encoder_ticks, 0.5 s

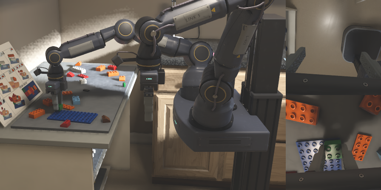R joints -6 74 5 37 -26 74 29, 673 -118 46, 0 -1 -100, -23 -97 1, 30. L joints -16 -9 -35 111 -26 72 -12, 301 391 241, 0 0 -100, 0 -100 0, 110. Torso joints 504. Base. Camera 337 1347 632, -2 -94 -34, -100 2 1
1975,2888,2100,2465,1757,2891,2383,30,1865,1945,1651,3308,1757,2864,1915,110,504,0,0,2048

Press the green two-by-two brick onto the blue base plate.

1979,2895,2101,2466,1759,2883,2383,0,1865,1945,1651,3307,1757,2864,1914,110,504,0,0,2048
